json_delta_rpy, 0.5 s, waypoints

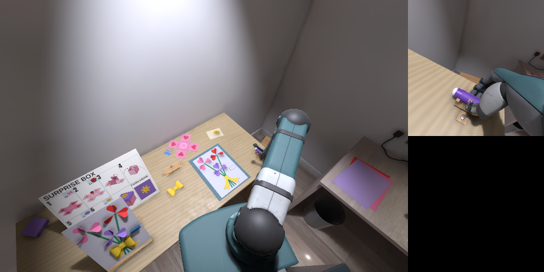R 498 -387 27, 34 12 -93, 34 -94 0, 19, tips 16 29 124, 21 63 126, 4 64 125. Base. Camera 13 151 962, 61 -17 -78, -28 -96 0

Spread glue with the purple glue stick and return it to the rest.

{"arm": {"position": {"x": -1.5, "y": 1.2, "z": 33.3}, "rotation": {"roll": -0.5, "pitch": 0.2, "yaw": 0.5}, "grip": 0.04, "thumb": {"thumb_x": 1.1, "thumb_y": 16.4, "thumb_z": -5.1}, "index": {"index_x": -0.7, "index_y": -13.9, "index_z": -4.7}, "middle": {"middle_x": 0.3, "middle_y": -6.7, "middle_z": -2.3}}}
